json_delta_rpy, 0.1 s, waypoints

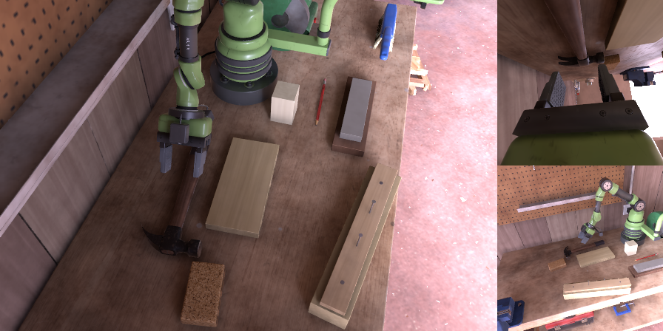R 383 -13 95, 63 7 -78, -10 99 0, 56. Camera 876 272 796, -60 -18 -78, -28 96 0

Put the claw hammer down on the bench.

{"done": true}
